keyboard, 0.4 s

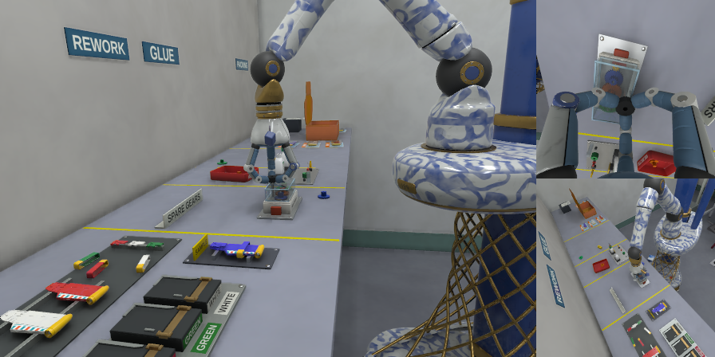R -1 220 829, 0 100 0, -86 0 50, 19, tips 0 -18 130, 15 8 130, -15 9 130. Base. Camera 282, -1 25 97, 100 4 0

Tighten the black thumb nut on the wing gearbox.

> e48 x14
